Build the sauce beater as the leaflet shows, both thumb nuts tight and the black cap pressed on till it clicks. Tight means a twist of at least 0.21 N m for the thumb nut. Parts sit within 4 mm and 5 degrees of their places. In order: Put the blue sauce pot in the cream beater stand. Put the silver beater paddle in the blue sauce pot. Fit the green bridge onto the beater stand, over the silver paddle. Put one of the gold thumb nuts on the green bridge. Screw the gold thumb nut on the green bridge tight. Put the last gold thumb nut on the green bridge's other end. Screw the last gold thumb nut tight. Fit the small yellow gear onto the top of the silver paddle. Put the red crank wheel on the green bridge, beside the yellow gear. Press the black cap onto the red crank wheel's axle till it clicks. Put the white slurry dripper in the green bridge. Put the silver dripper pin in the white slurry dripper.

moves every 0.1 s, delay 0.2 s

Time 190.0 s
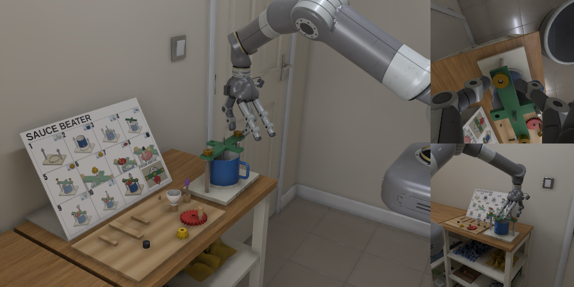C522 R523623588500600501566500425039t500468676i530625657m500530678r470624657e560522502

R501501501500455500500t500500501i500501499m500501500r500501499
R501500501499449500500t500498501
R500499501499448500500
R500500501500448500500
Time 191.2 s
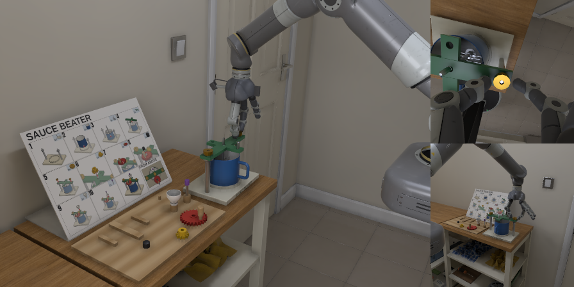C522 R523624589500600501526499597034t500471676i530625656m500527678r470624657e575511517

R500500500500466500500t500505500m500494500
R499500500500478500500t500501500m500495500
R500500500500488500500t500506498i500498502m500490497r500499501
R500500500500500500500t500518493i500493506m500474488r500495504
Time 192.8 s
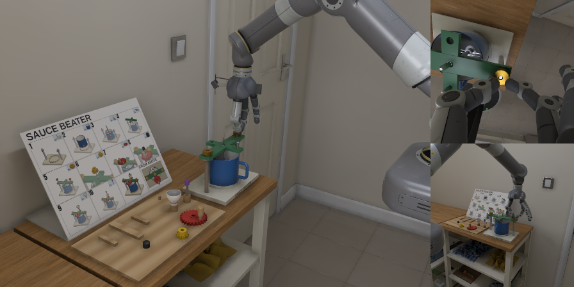C522 R524623589500600500535500594008t500483673i530599675m500515676r470599674e576511518

Ri500497501r500498501
hold
R497506500500508501500
R497506499500519501500
R497506500500526500500
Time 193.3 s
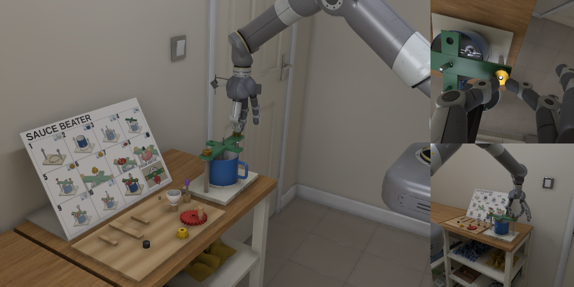C522 R524623589500600500536500593008t500484673i530595676m500515676r470595676e576510517

R496506501500528500500
R496506502501522500500
R496506503501511500500
hold
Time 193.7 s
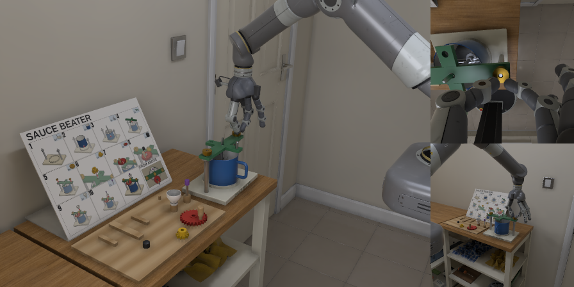C522 R524623588500600499564501577006t500484673i530595676m500513676r470594676e574511515

hold
hold
hold
R498501503m500468480
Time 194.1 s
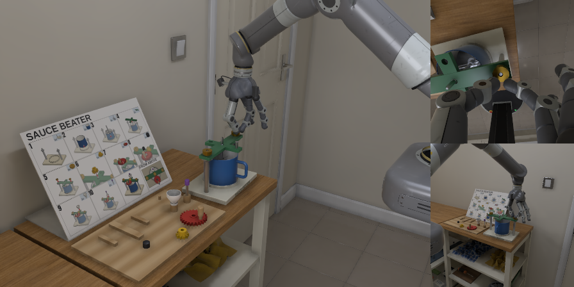C522 R523623588499600499570501571004t500484672i530595676m500512675r470594676e573511515

R498495503t500513494i500506497m500477487r500507497
R499488502t500498500i500518490m500497497r500519490
R499482502t500486503i500522487m500515502r500524486
R499486502t500483504i500520487m500524506r500521486
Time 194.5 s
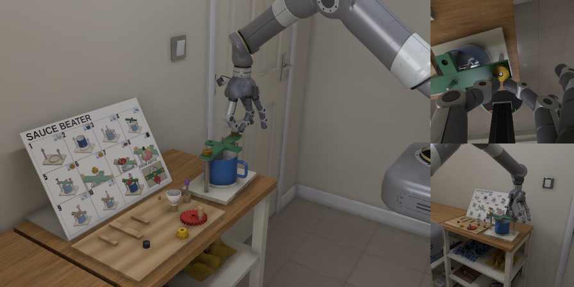C522 R523623588500600499571501571002t500485673i530598675m500510675r470598675e574511514

R500497500i500515489r500514489
Rm500509502
hold
hold
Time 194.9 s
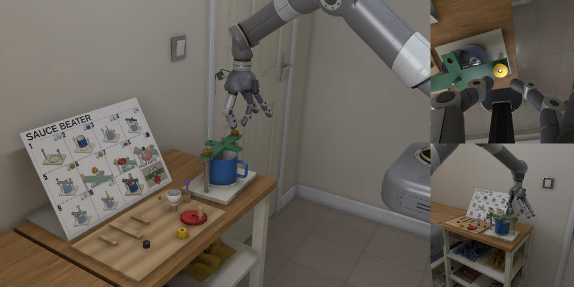C522 R523618589500600500571500571033t500471676i530622659m500527678r470623659e574510514

hold
hold
hold
R496506503
R492511506
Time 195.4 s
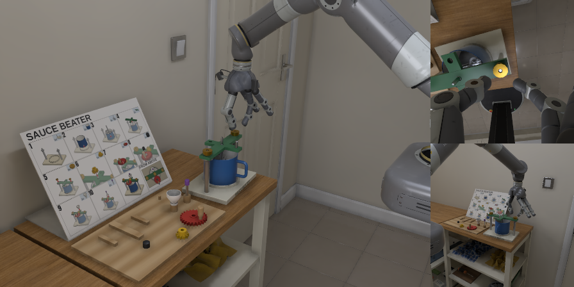C522 R523618589500600500571500571037t500469676i530623659m500529678r470625657e574510514

R494514505
R498513501
R500507499
hold
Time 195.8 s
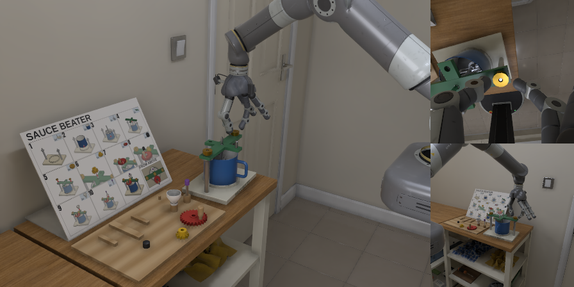C522 R521623591500600500571500571037t500469676i530623659m500529678r470625657e572513516

hold
R500500500
Rt500504500m500496500
R500501500t500505500m500495500
Rt500505500m500495500
R500501500t500505500m500495500
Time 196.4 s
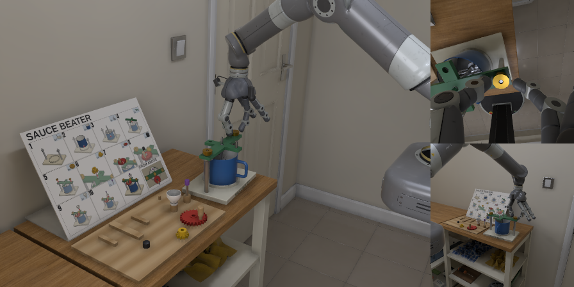C522 R521624590500600500571500571034t500471676i530623659m500527678r470625657e572514516

Rt500501500m500495500
Rt500499500m500495500
R500500501500501499500t500501500m500499500
R500500500500505500500t500513496i500500499m500484494r500496503
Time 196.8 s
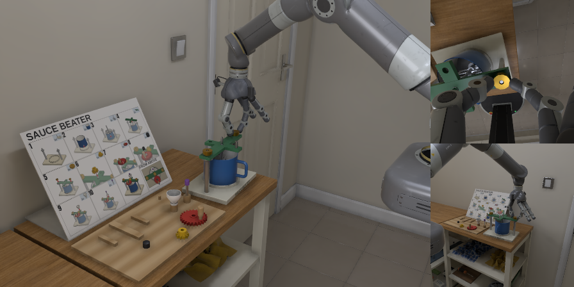C522 R520624590500600500571500571025t500473676i530623659m500522678r470625657e572514516

R500501500500510500500t500525491i500497503m500469485r500493506
R501500500500516500500t500531486i500493506m500458476r500493506
R501500500500521500500i500492506r500492506
R501502500500523500500i500492506m500460478r500492506
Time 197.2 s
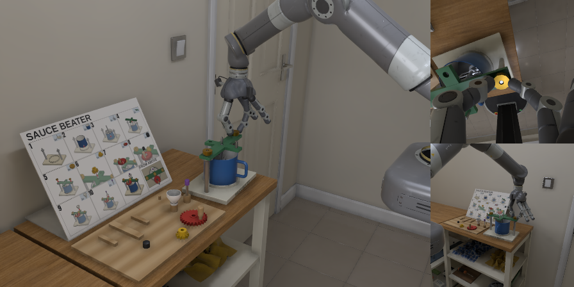C522 R520624590500600500580500559019t500477675i530619662m500519677r470619662e571514515

R499505499499521499500t500522490i500494505m500465480r500492506
R499505499499514499500t500522489i500494504m500464479r500492505
R499506499i500496503r500492505
R499506499500502500500i500498501r500492505
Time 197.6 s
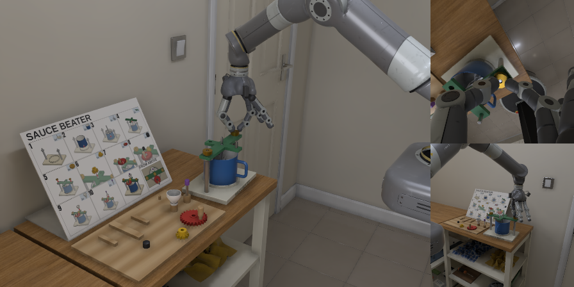C522 R521623591500600500593500537008t500483673i530612668m500514676r470611668e569515513

Rr500492505
hold
R499506499500503500500
R499506499500511500500
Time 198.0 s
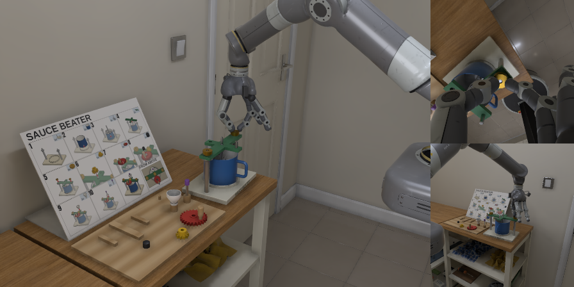C522 R521623591500600500594500535008t500483673i530604673m500514676r470601674e569515513

R499506499499519500500
R499506499499523499500
R499506499500522499500
R499506499500514500500
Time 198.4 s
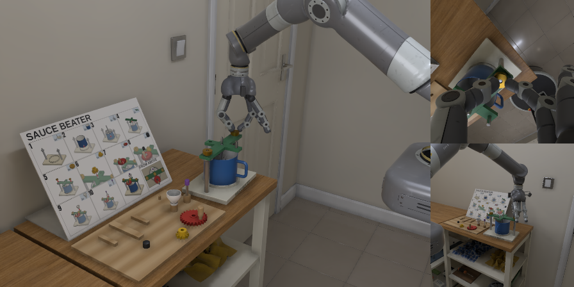C522 R521623591499600500599501517007t500483673i530603673m500514675r470599675e568516512

hold
hold
R499504499t500521490m500465480
R499502499t500513494m500476487r500506496
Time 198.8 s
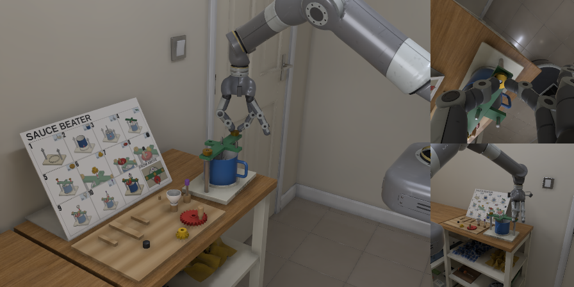C522 R521623591499600501600500501006t500484673i530603673m500513675r470599675e566517511

R499501499t500497500i500512491m500498498r500517489
Rt500485503i500520485m500515502r500518488
Rt500483503m500518503r500516489
Rt500481504m500517503r500512490
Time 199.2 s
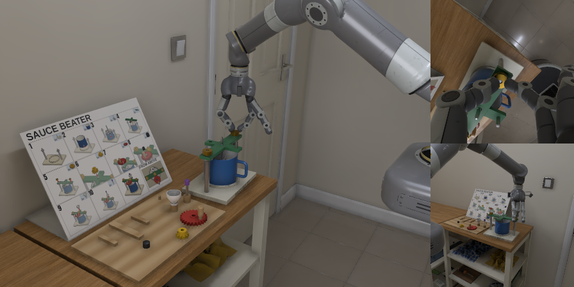C522 R521623590500600500600500501009t500482673i530609669m500515675r470613667e566517510

Rt500490502i500509493m500508502
Rt500497500i500505496m500502500
R500495498t500501500i500504496
R498487496i500502498
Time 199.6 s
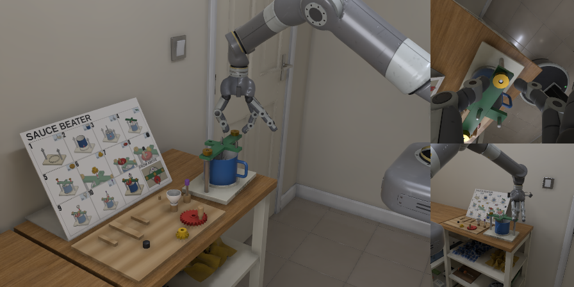C522 R521623590500600500600500500042t500466676i530623659m500531678r470624657e566517510

R495481488500501500500
R491481478
R487485467500502499500t500499500m500501500
R484491459
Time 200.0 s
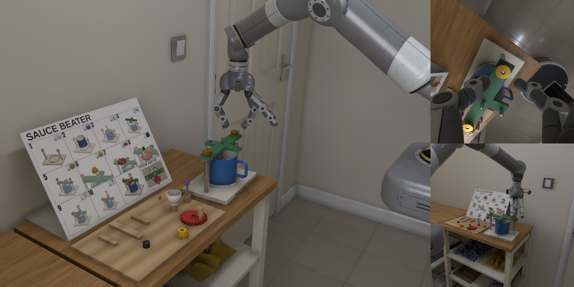C522 R519616585499600500600501499040t500467676i530624657m500530678r470624657e568513506

R482496455500502499500
R481500453500503499500
R481504452499504499500
R481506453499503499500
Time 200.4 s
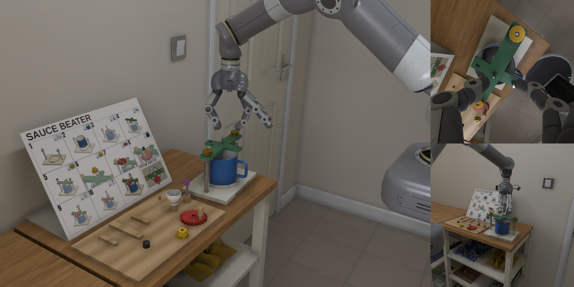C522 R512613568500600501600500496041t500466676i530624657m500531678r470624657e568509496

R481507454500503499500
R482507454500503499500
R482508454499503500500
R482509454499503500500
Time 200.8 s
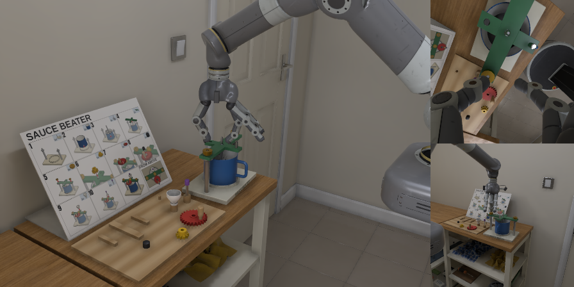C522 R504616544502600500599498490042t500466676i530624657m500531678r470624657e567508480

R482510455500503499500
R481511454500503499500
R481514454499503500500
R482515456499503500500
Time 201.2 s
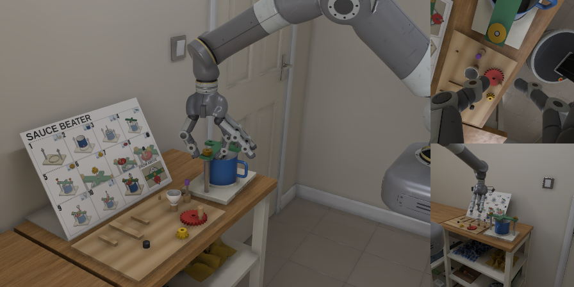C522 R496621523503600500599497485042t500466676i530624657m500531678r470624657e566510469

R483518457500503499500
R483522458500503499500
R485526461499503500500
R487530467499502500500
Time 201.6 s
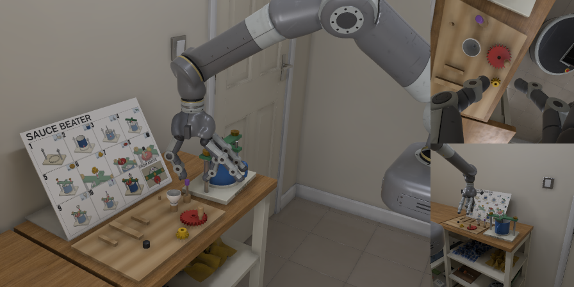C522 R489629503504600500598496480042t500466676i530624657m500531678r470624657e563516459

R490531475500502500500
R493530483
R496525490
R499519497
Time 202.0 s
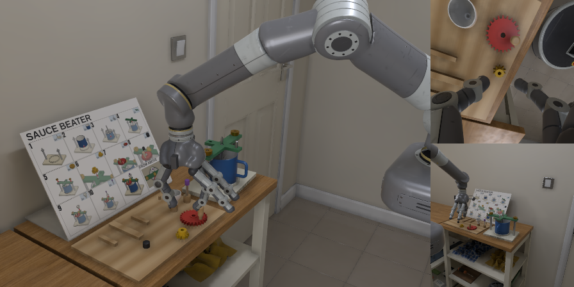C522 R484643491505600499597495477042t500466676i530624657m500531678r470624657e558525453

R500512499
R500506500
hold
R500500500
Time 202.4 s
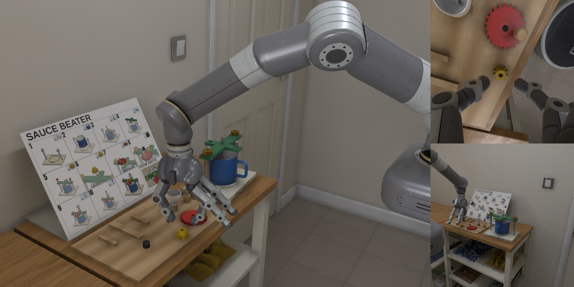C522 R484649490504600499597496477042t500466676i530624657m500531678r470624657e557528453

hold
hold
R501509500
R501518500
R501518500
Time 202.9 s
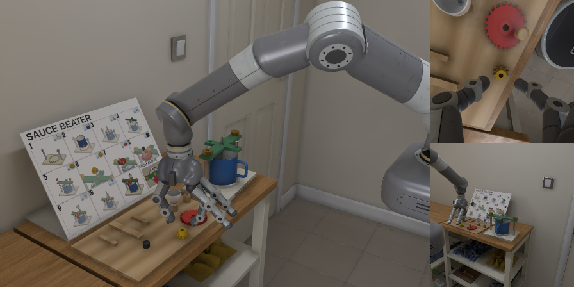C522 R484651490504600499597496477042t500466676i530624657m500531678r470624657e556529453

R500513500t500505500m500496500
R501508500
R501505500t500505500m500495500
Rt500505500m500495500
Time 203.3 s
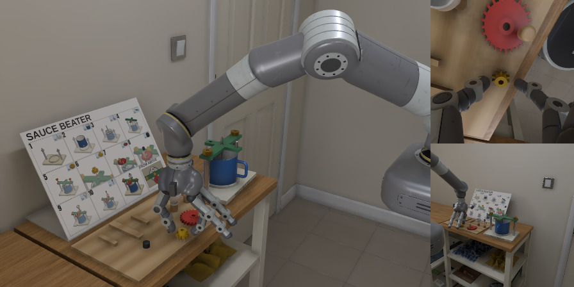C522 R484657490504600499597496477036t500469676i530624657m500529678r470624657e554532453

Rt500505500m500496500
Rt500505500m500495500
Rt500505500m500496500
Rt500505500m500496500
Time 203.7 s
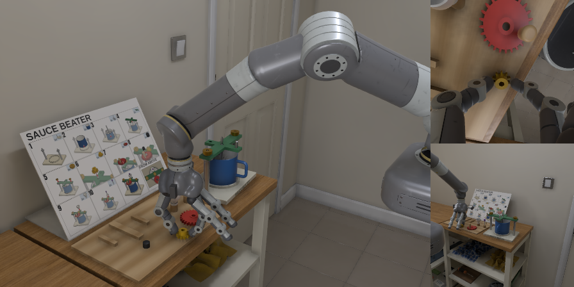C522 R484657490504600499597496477027t500474676i530624657m500524678r470624657e554533453

Rt500505500m500495500
Rt500499500
Rt500501500m500499500
Rt500505498i500498502m500493497r500498502
Rt500507498i500494505r500496504
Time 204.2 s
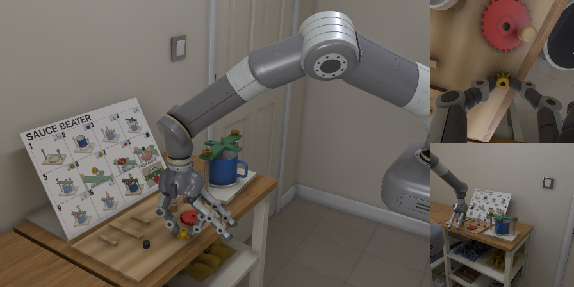C522 R484657490504600499597496477020t500478676i530624657m500521679r470624657e554533453

Rt500507498i500493506m500493498r500495504
Ri500493506m500492497r500493506
Rt500506498i500492506m500491497r500492506
R500500500t500507498m500489497r500492506
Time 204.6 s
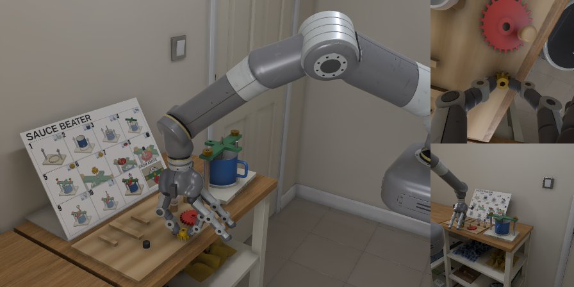C522 R484657490504600499597496477017t500479676i530620661m500519678r470621660e554533453

R500497500i500495503m500488496r500492506
R500494501t500508497i500494504m500487495r500492505
R500491501t500510497i500493504m500485495r500492505
R500488501t500510496i500492505m500484494r500493504
